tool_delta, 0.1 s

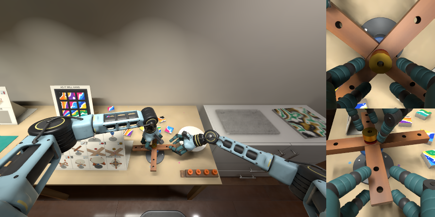R 57 585 312, -81 57 12, 15 0 99, 22, tips 19 -19 131, 19 19 131, -19 21 131, -19 -21 131. L -64 573 321, -1 100 0, -74 -1 -67, 39, tips 19 28 132, 19 -28 131, -19 -21 130, -19 21 130. Base. Head 0 43. Camera 698, 0 68 73, 100 0 0

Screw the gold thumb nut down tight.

R500500500500500500501t500500500i500500500m500486496r500513496 L503509500500500441499t500499499i500501500m500495501r500506501 B500500500
